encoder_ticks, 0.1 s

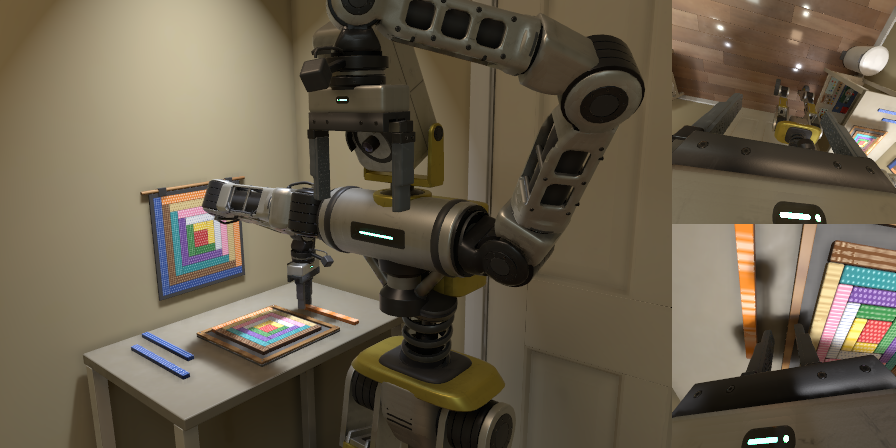R joints 103 85 103 97 -88 -65 67, -198 -529 47, 2 1 -100, 94 35 2, 30. L joints 159 32 -124 86 -36 105 -136, 359 184 510, 0 0 -100, 0 -100 0, 110. Torso joints 472. Base. Camera 851 624 628, -70 -68 -22, -69 72 -3
3217,3018,3224,3148,1042,1305,2814,30,3862,2407,634,3025,1640,3246,495,110,472,0,0,2048

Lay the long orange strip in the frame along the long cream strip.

3217,3097,3220,3117,1049,1314,2928,30,3862,2406,634,3024,1640,3246,495,110,472,0,0,2048
